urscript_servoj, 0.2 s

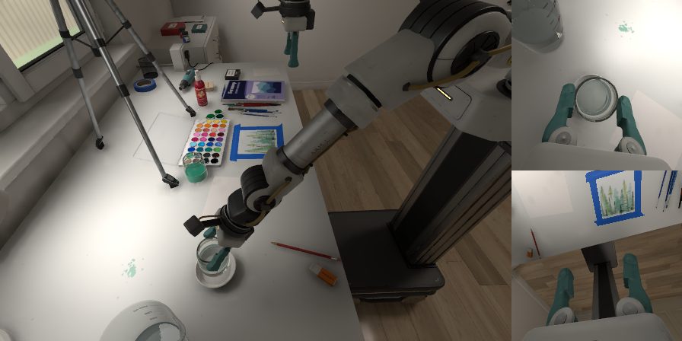R joints -13 24 1 102 0 54 14, 466 -78 355, 0 0 -100, 0 -100 0, 72. L joints 13 81 2 56 -7 9 4, 665 309 108, 54 11 -83, 20 -98 0, 59. Torso joints 761. Camera 568 561 581, 0 -71 -70, -100 3 -3
servoj([-0.2334, 0.4150, 0.0096, 1.7782, -0.0066, 0.9475, 0.2455]) # right
rq_move(0) # right
servoj([0.2339, 1.4160, 0.0377, 0.9852, -0.1167, 0.1487, 0.0770]) # left
rq_move(45) # left
set_torso([0.761])

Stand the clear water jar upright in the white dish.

servoj([-0.2335, 0.4145, 0.0094, 1.7792, -0.0067, 0.9471, 0.2456]) # right
servoj([0.2371, 1.4290, 0.0393, 0.9739, -0.1177, 0.1452, 0.0744]) # left
rq_move(85) # left
